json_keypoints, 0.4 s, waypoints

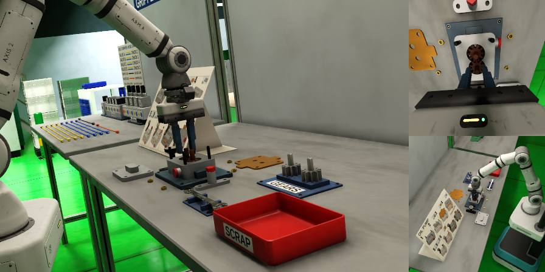R 499 209 76, 0 0 -100, -97 -26 0, 26. Camera 355 -971 301, 16 97 -17, 97 -18 -13
{"arm": {"points": [498.7, 208.4, 195.6, 520.6, 214.5, 75.6, 476.6, 202.6, 75.6]}}

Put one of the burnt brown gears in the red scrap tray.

{"arm": {"points": [498.5, 208.7, 187.0, 520.2, 214.8, 67.0, 476.2, 202.9, 67.1]}}
